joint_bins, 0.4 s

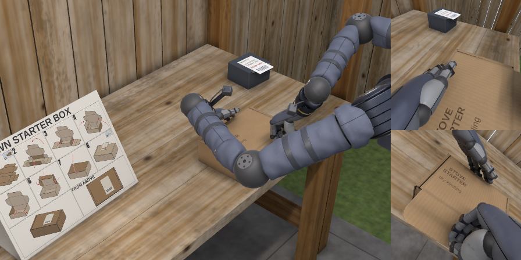R joints 83 -2 -103 104 52 -81 107, 388 141 97, -19 7 -98, 98 12 -18, 0, tips 16 44 121, 21 55 124, 4 56 124, -12 60 122, -28 63 110. L joints 45 38 -41 73 94 -79 -14, 537 188 82, -51 -35 -79, -71 69 15, 29, tips 56 -104 74, 26 -143 97, 4 -153 102, -17 -142 101, -40 -121 88. Torso joints 733. Base. Camera -476 1336 1180, 59 -57 -58, -69 -72 1

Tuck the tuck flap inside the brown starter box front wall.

97 128 126 124 76 113 130 28 127 117 132 128 133 130 127 132 129 128 128 128 128 128 128 128 127 128 125 128 128 127 76 128 128 128 128 128 128 128 128 128 128 128 128 128 128 128 129 128 128 128
